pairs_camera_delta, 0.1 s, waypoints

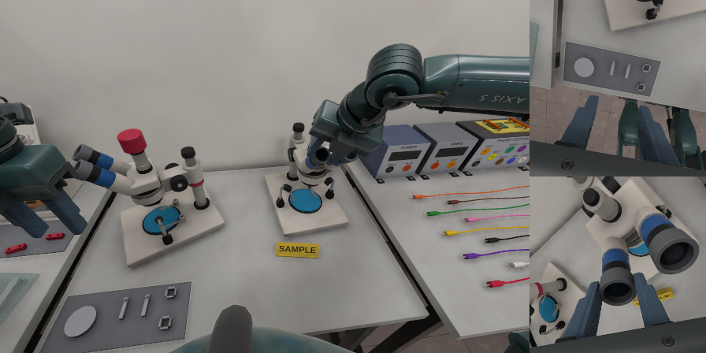R 121 -46 474, -20 38 90, 93 37 5, 36. L -295 70 317, 1 75 66, 100 -7 7, 44. Base. Camera 1302, 0 -76 -65

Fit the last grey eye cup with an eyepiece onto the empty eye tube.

R: position x=+0 y=+0 z=+0 rotation rx=-0.6 ry=+0.5 rz=-0.2 grip=+10 | L: position x=+0 y=+0 z=+1 rotation rx=+0.0 ry=+0.2 rz=+0.3 | base forward=+0 left=+0 turn_left=+0.0
